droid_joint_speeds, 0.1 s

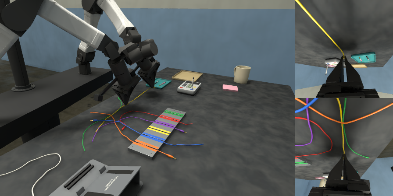R joints 45 44 79 30 77 -16, 402 80 28, 14 47 -87, -91 41 7, 1. L joints 14 20 116 21 125 63, 461 268 47, 44 48 -76, -81 58 -10, 5. Camera 699 -570 361, -27 88 -40, 95 31 2

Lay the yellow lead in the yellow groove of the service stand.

[-0.14, -0.21, 0.21, -0.19, 0.15, 0.68, 1.00, 0.00, 0.33, -0.37, -0.60, -0.46, -0.83, 0.96]
